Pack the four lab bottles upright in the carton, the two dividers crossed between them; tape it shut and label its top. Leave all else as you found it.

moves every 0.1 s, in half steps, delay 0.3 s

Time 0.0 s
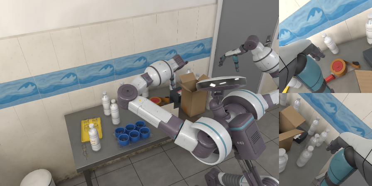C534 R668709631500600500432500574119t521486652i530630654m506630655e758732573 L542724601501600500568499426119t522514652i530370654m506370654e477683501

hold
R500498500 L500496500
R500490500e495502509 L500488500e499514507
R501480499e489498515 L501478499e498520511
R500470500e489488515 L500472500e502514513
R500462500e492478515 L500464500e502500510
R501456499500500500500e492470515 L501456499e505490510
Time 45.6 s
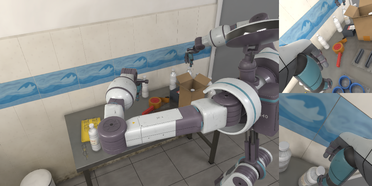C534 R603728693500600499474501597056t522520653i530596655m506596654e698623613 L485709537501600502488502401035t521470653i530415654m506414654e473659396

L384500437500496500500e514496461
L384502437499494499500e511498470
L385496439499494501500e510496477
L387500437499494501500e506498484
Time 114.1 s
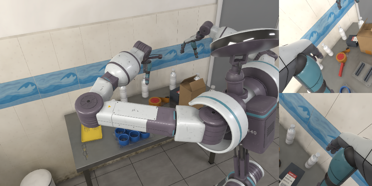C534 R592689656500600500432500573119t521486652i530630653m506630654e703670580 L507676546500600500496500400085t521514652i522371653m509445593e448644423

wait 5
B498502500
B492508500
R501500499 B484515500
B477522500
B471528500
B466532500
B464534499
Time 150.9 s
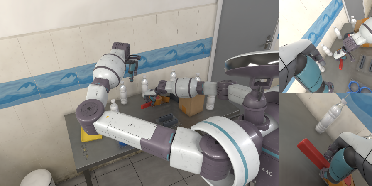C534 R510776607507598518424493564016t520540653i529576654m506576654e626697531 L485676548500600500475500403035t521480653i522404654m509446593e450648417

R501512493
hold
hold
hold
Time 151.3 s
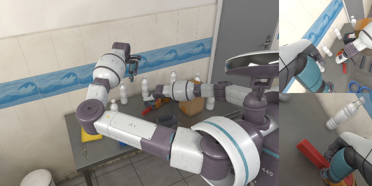C534 R511782604516596522419500559016t521539653i529576654m506575653e624698530 L485676548500600500475500403035t521480653i522404654m509446593e450648417

R501500501t504526491i500481493m500493498
Rt501509498i500493498m500498499
Rt500499500i500501500m500501500
hold
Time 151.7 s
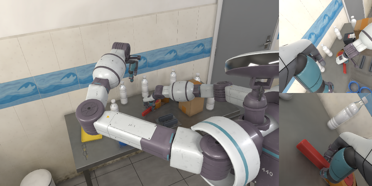C534 R511782604516596522419500559016t521539653i529576654m506575653e624698530 L485676548500600500475500403035t521480653i522404654m509446593e450648417

Rt500500499i500501500m500501500
Ri500501500m500501500
Rt500498500i500503500m500503500
Rt500494500i500507500m500507501
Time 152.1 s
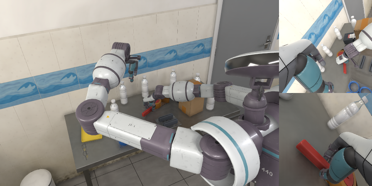C534 R511783604515596521419500559020t521536653i529578654m506576653e624698530 L485676548500600500475500403035t521480653i522404654m509446593e450648417

Rt500489500i500510500m500511501
Rt500489500i500511500m500512501
Rt500493500
hold
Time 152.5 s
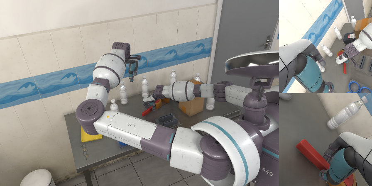C534 R511782604515596521419500559029t521533653i529583654m506581654e624698530 L485676548500600500475500403035t521480653i522404654m509446593e450648417

Rm500502500
hold
R500498500
R500480500
R500458500
R499428501
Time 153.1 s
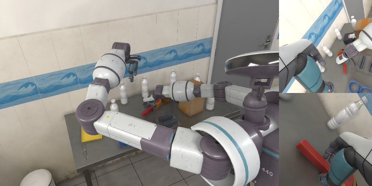C534 R511782604515597521419500559048t521524653i529592654m506592655e624698530 L485676548500600500475500403035t521480653i522404654m509446593e450648417

R500410500e521456519
R500392500e522446523
R501382499497498500500e524442522
R506378497497496503500e531446520
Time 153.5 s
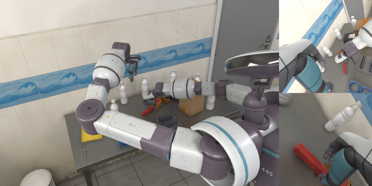C534 R511772604515596522419499559048t521524653i529592654m506592655e627692533 L485676548500600500475500403035t521480653i522404654m509446593e450648417

R508374497497494506500e536446520
R513376495496492507500e539448517
R514376494496490507500e539452517
R522378488496490507500e547454513
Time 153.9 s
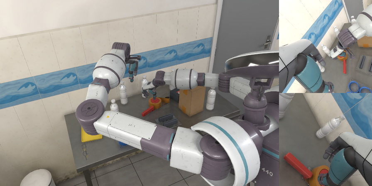C534 R511747603513597521418498557048t521524653i529592654m506592655e634680537 L485676548500600500475500403035t521480653i522404654m509446593e450648417

R537386480495490509500e563458511
R561402469493488510500
R583422457494486513500
R601456446494486513500
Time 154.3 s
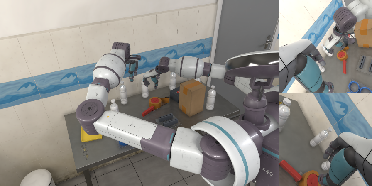C534 R515721601507598520414495552048t521524653i529592654m506592655e645671540 L485677548500600500475500403035t521480653i522404654m509446593e450648417

R611474441494486513500e639502481
R612484440492486512500e639500472
R612488440492486512500e636498464
R610492438493486510500e632498456
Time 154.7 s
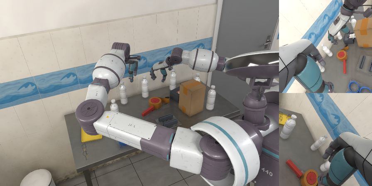C534 R532707591496598518411488543048t521524653i529592654m506592655e672669539 L485676548500600500475500403035t521480653i522404654m509446593e450648417

R610490438493486510500e629494447
R610490438492488512500e625490441
R612490440492488512500e623486434
R612492440493486510500e618482427
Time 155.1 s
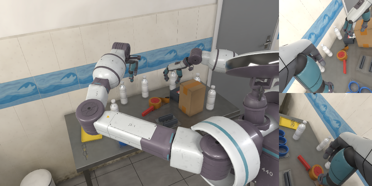C534 R555704579486598514408482535048t521524653i529592654m506592655e700669530 L485676548500600500475500403035t521480653i522404654m509446593e450648417

R604490443493486510500e610476424
R565494464
R525502488
R499502501497498500500
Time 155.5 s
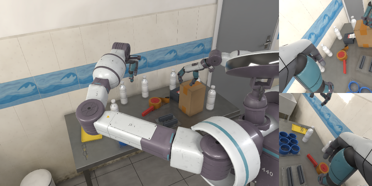C534 R576702567478597510407476527048t521524653i529592654m506592655e719666519 L485676548500600500475500403035t521480653i522404654m509446593e450648417

R496502504
hold
hold
hold
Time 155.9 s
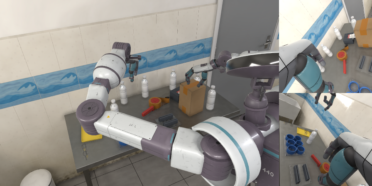C534 R584701563475597507407474524048t521524653i529592654m506592655e728664513 L485676548500600500475500403035t521480653i522404654m509446593e450648417

hold
R503502500
hold
hold
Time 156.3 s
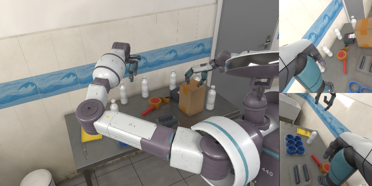C534 R584701563475597507407474524048t521524653i529592654m506592655e728664513 L485676548500600500475500403035t521480653i522404654m509446593e450648417

hold
R501498499
hold
B500497500
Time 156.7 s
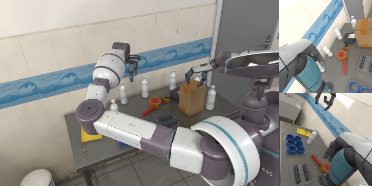C534 R584701563475597507406474524048t521524653i529592654m506592655e728664512 L485676548500600500475500403035t521480653i522404654m509446593e450648417

B501493500
B501489500
B501485500
B501481500
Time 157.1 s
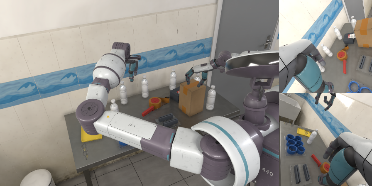C534 R585701563475597507406474524048t521524653i529592654m506592655e729664513 L485676548500600500475500403035t521480653i522404654m509446593e451648418

B502478500
B502475500
B502472500
B502470500
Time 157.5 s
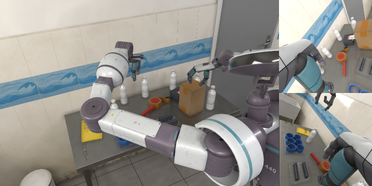C534 R591701567475597507406474524048t521524653i529592654m506592655e735664517 L491676552500600500475500403035t521480653i522404654m509446593e457648422

B503467500
B503465500
B503463500
B503462500
